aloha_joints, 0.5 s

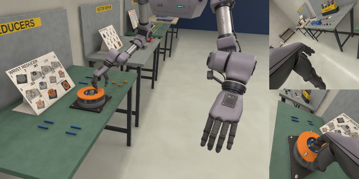R joints -33 10 104 -14 -37 41, 288 -350 109, 5 4 -100, 92 -39 3, 50, tips 15 14 124, 23 79 126, 5 79 125, -11 40 65, -27 38 59. L joints 22 23 86 23 -72 -2, 593 425 300, 0 0 -100, -100 0 0, 96, tips 15 12 123, 26 -105 124, 5 -106 125, -16 -106 122, -40 -102 103. Torso joints 732. Base. Camera 1125 490 692, -73 -50 -46, -57 82 3
[0.391, 0.401, 1.504, 0.409, -1.254, -0.027, 1.00, 0.015, 0.012, 0.123, 0.026, -0.105, 0.124, 0.005, -0.106, 0.125, -0.016, -0.106, 0.122, -0.040, -0.102, 0.103, -0.573, 0.168, 1.822, -0.251, -0.638, 0.717, 0.52, 0.015, 0.014, 0.124, 0.023, 0.079, 0.126, 0.005, 0.079, 0.125, -0.011, 0.040, 0.065, -0.027, 0.038, 0.059, 0.732, 0.000, 0.000, 0.000]

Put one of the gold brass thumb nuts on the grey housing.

[0.391, 0.401, 1.504, 0.409, -1.254, -0.027, 1.00, 0.015, 0.012, 0.123, 0.026, -0.105, 0.124, 0.005, -0.106, 0.125, -0.016, -0.106, 0.122, -0.040, -0.102, 0.103, -0.776, 0.228, 2.062, 0.039, -0.611, 0.278, 0.52, 0.015, 0.014, 0.124, 0.023, 0.079, 0.126, 0.005, 0.079, 0.126, -0.011, 0.040, 0.066, -0.027, 0.037, 0.059, 0.732, 0.000, 0.000, 0.000]
